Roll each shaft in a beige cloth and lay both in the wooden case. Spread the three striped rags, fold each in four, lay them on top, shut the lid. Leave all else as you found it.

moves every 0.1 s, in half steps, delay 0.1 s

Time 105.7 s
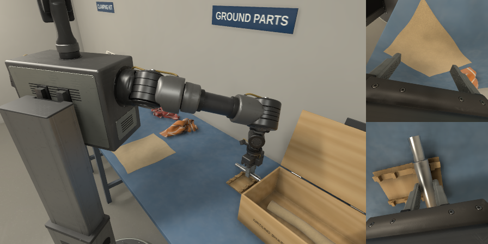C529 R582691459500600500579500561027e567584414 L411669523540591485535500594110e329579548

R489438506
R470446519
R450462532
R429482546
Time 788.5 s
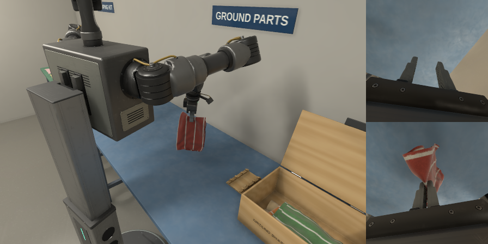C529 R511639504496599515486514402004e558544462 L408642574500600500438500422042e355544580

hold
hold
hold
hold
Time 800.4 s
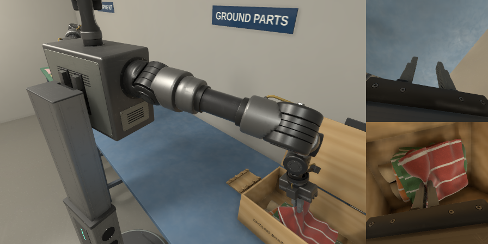C529 R603669388520597489560480422004e561562356 L408641574500600500438500422042e355544580

R487526516496500497500
R490520512496500497500
R490518512496500497500
R492518511496500497500
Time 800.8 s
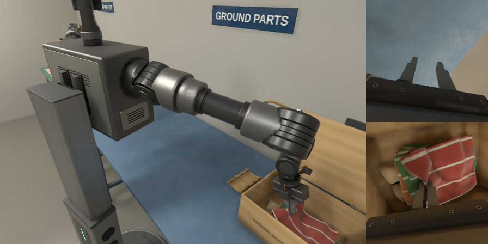C529 R600674391521597487559477423004e562567359 L408641574500600500438500422042e355544580

R492518511496500497500
R492518511496500497500
R490518510496500497500
R490518510496500497500
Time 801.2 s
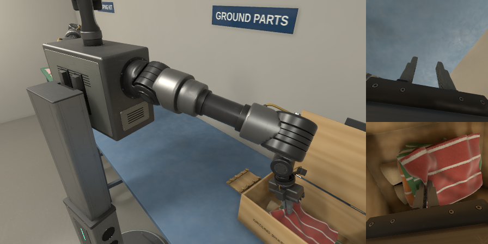C529 R599678393523596485559474423004e562570361 L408641574500600500438500422042e355544580

R492518511496500497500
R495510507
hold
hold
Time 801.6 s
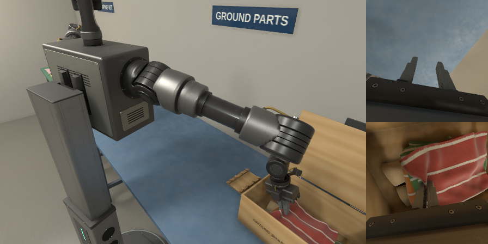C529 R597681395524595483558471424004e563574364 L408641574500600500438500422042e355544580

hold
R497500504506500503511
R495500507509500508523
R492500511512500510500
R492500513514500511535
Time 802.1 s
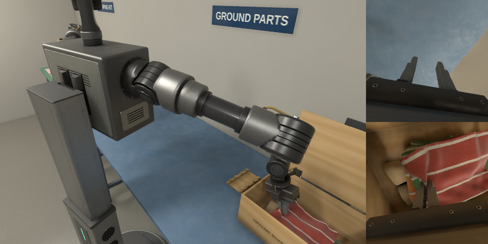C529 R597681396522596485559475423004e563573363 L408641574500600500438500422042e355544580

R492500511516500511500
R492498513518500513519
R490496512518500513500
R490492512516500511500
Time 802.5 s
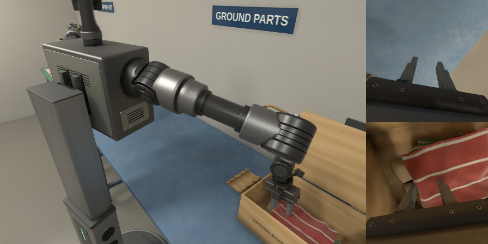C529 R595681398514599496560488421052e562571361 L408641574500600500438500422042e355544580

R495482507511500508500
R498470502505500505500
R500462498
R501458496502500502500
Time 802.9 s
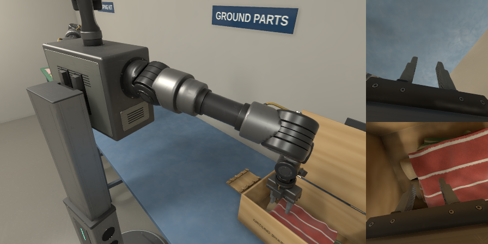C529 R594678400509600504561498421052e561568359 L408641574500600500438500422042e355544580

R502456498504500503500
R503456496
R503454494
R505450493502500500500
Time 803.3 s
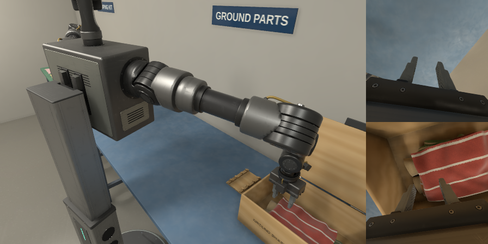C529 R594669399507600505561500421052e560562356 L408641574500600500438500422042e355544580

R508444489
R508440487
R509436485
R508436487502500498500
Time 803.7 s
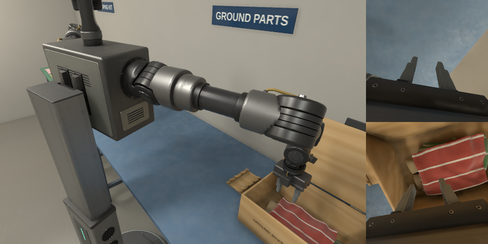C529 R596658397507600506561500421052e559555353 L408641574500600500438500422042e355544580

R506448487
R506460491
R503478494
hold
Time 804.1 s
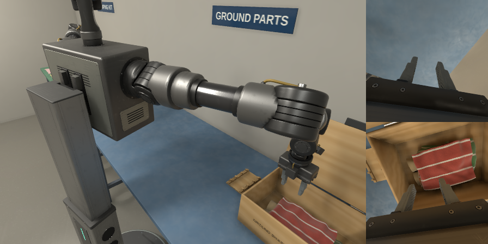C529 R597647395508599507561501421052e556548350 L408641574500600500438500422042e355544580

hold
hold
R502486500502508498500e495502493
R506470501504516499500e490492488
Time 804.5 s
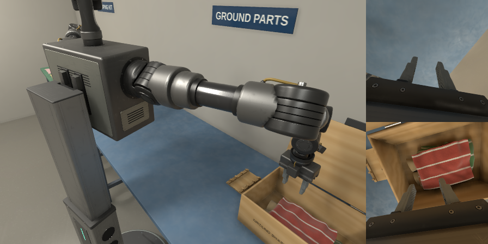C529 R597646394508599507561501421052e556548349 L408641574500600500438500422042e355544580

R509450504509526497500
R508444501511532498500
R511436504511536496500
R513436504511536496500
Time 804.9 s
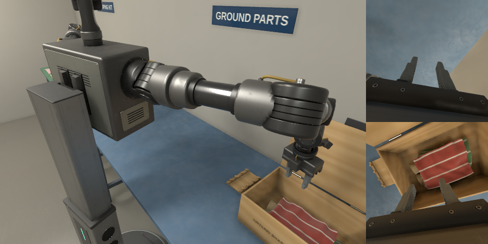C529 R599638395511599510548504412052e553545347 L408641574500600500438500422042e355544580

R515434505513536496500
R517436505513534496500
R521438508511534496500
R527440511511536496500
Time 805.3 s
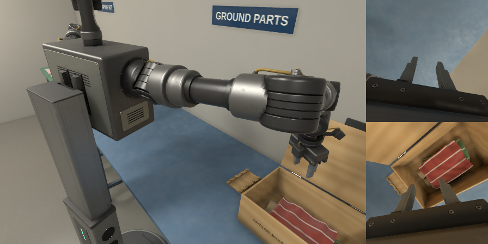C529 R602625396517597515525511404052e549540343 L408641574500600500438500422042e355544580

R528446511513536498500
R530454514514536500500
R532460514514536502500
R532464514511536504500
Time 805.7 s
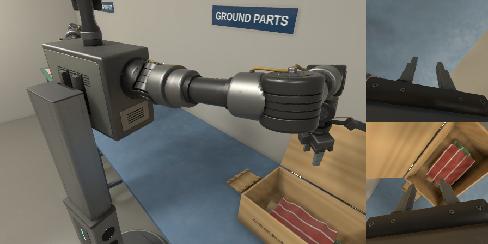C529 R607614398523596518501519402052e549539343 L408641574500600500438500422042e355544580

R536464515511534504500
R537466519513534504500e520508522
R541466520513536504500e522506524
R541470520511536504500e524512527
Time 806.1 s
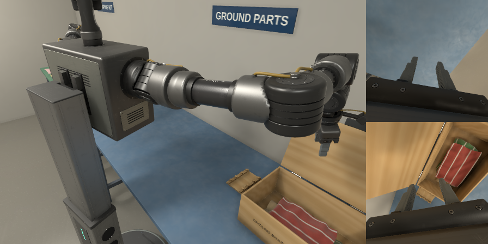C529 R614607401525595521477527407052e552542346 L408641574500600500438500422042e355544580

R541468520512534502500e526526527
R538472517512530502500e525528531
R534474514512528502500e518512524
R527484509508524503500e513492521
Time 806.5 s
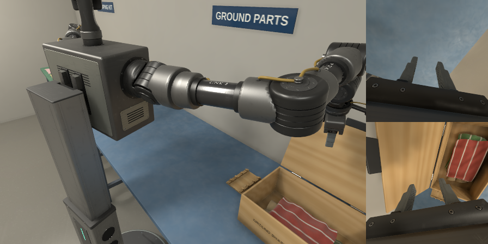C529 R622601405528593523455534417052e557545352 L408641574500600500438500422042e355543580

R523484508506520501500e507474516
R524480512506518501500
R530474515510522502500
R535472518512528502500e503434527
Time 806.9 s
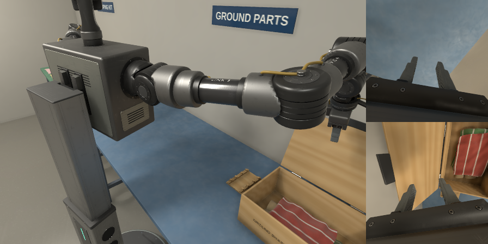C529 R627598406529593524443537427052e559541355 L408641573500600500438500422042e355544580

R537472519512530502500
R534474516510526502500
R523484510508518501500
hold
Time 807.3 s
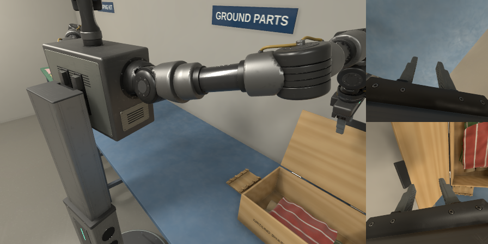C529 R634592410532591524430540441052e560530361 L408641574500600500438500422042e355544580

hold
hold
hold
R512496502497500504500
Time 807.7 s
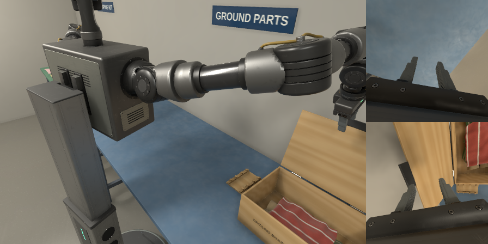C529 R635592410533591525427541445052e560529361 L408641574500600500438500422042e355544580

R525492507495500507497
R540488513492500509500
R547488519490500510500
R549492519490500512500
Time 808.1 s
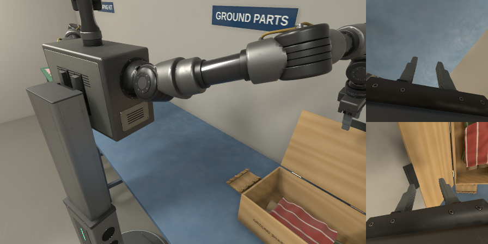C529 R639590411529593522426537444052e563523370 L408641573500600500438500422042e355544580

R542498518492500511500
R528512513495500505500
R517522507
R510528502500500500496
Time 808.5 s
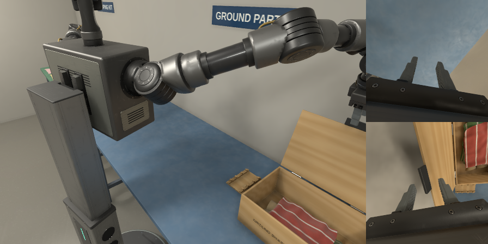C529 R648590415522596517424528442049e568520392 L408642574500600500438500422042e355544580

R508528501500500498495
R506528503
R505528505
R506518503
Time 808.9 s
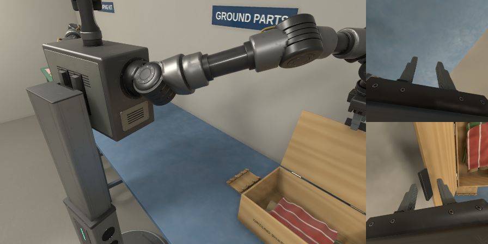C529 R649596416523596517424528442044e570524393 L408641573500600500438500422042e355544580

hold
hold
R498498500
hold
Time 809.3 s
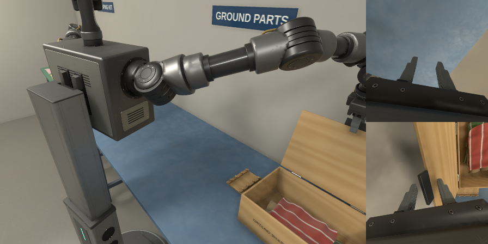C529 R650598416523596517424528442044e570525393 L408641574500600500438500422042e355544580

R498500500500500500497
R496500497
R491500492502500498500
R484498487502500498497
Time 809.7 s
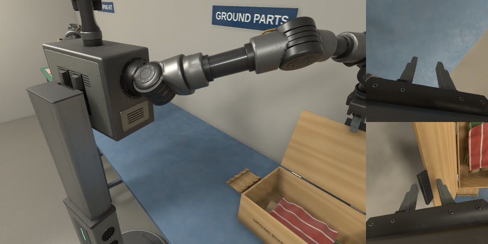C529 R650598416523596517424528442041e570525393 L408641574500600500438500422042e355544580

R477494482503500496500
R472492477503500496497
R464492473505500495500
R459494468505500495497
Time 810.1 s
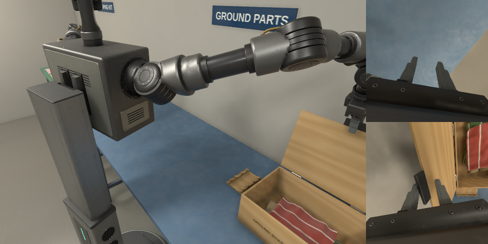C529 R646597413525595518425531442035e568524383 L408641574500600500438500422042e355544580

R455496466505500493500
R452500461505500493497e469560399
R457502468505500495500e476578417
R469504478505500497500e484570444
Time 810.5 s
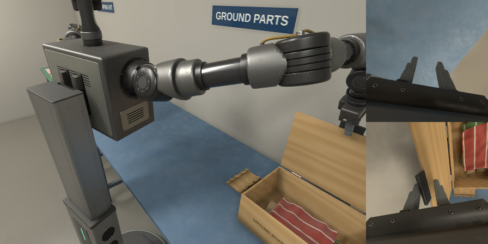C529 R637596406530593522426537444029e562529364 L408641574500600500438500422042e355544580

R482504487502500498500e491552470
R484502487500500498500e494544479
R484500489500500498500e495544483
R485498493e494528487
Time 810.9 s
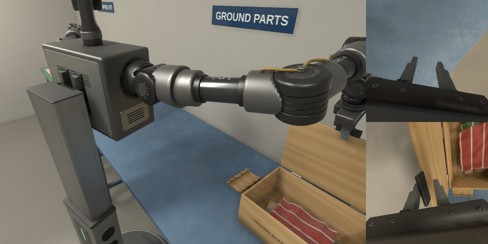C529 R633597403532591524427540445029e559542355 L408641573500600500438500422042e355544580

R487498496500498498500e489502484
R484500487501500496500e479482472
R472506475503500494500
R456510464507500493500
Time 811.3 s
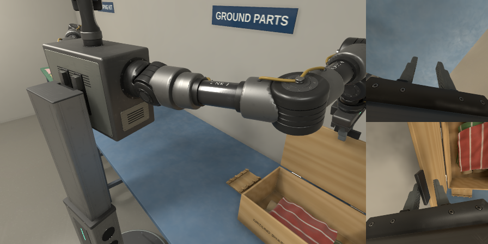C529 R630597401534591525428542444029e557544352 L408641573500600500438500422042e355544580

R439518453507500493500
R435518452510500492500
R438524450510500492500
R441530453508500491500
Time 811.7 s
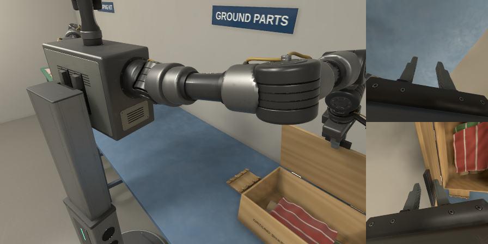C529 R620600393539588529431548446029e543532339 L408641574500600500438500422042e355544580

R443534457508500491500
R444538460508500489500
R446540460508500489500
R448544460508500491500
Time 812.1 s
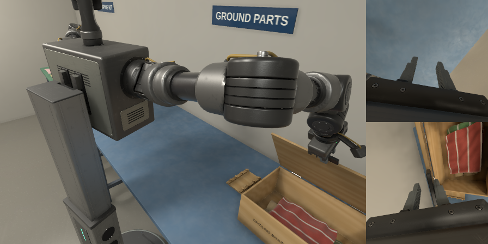C529 R608606385545583533434556450029e528529329 L408641574500600500438500422042e355544580

R450548463508500491500e443522467
R453552465508500491500e446528470
R457554468505500493500e452532473
R461556469505500493500
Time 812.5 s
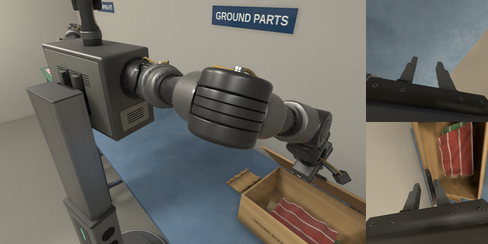C529 R598616377550578538438563453029e516533322 L408641573500600500438500422042e355544580

R463558471505500493500
R466560474506500491500
R470562476506500491500
R473560479507500493500
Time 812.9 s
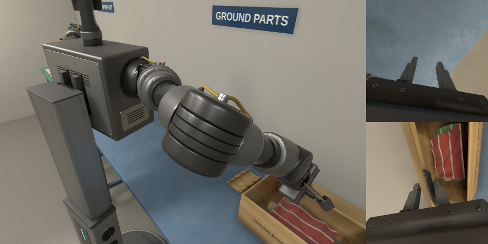C529 R591627371554574540442568455029e508540318 L408641574500600500438500422042e355544580

R477560482505500495500
R478558484505500495500
R482554487503500494500
R482552489503500494500e481550495 Le500502500
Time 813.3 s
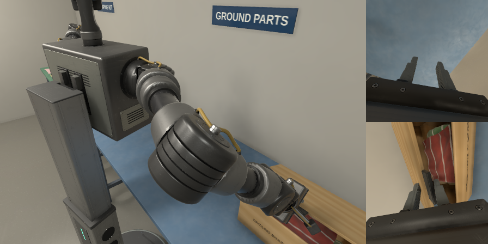C529 R586640368558569543445572458029e504550316 L408641573500600500438500422042e355544580

R486548489503500496500e484546497
R485546491502500498500e488544500
R489538492502500498500
R493536495503500496500
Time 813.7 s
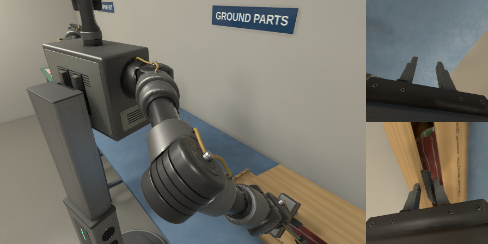C529 R583650365560567545447574459029e501559315 L408641573500600500438500422042e355544580

R494534497
R496528497500500498500
R496524497
R496520497502500498500
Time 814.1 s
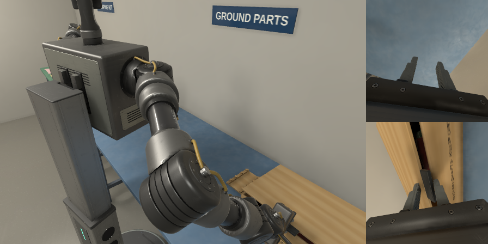C529 R582657365561565546448576460029e499566316 L408641573500600500438500422042e355544580

R498518500
R498516500
R500512500
R500508500
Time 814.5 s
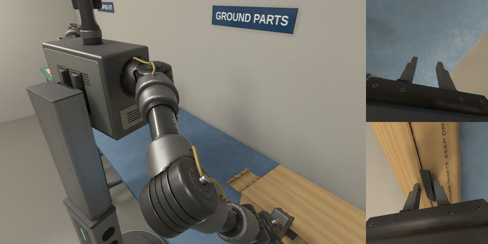C529 R582661364561564546449577461030e499569316 L408641573500600500438500422042e355543580

R500506500
R500508500
R500506500
hold
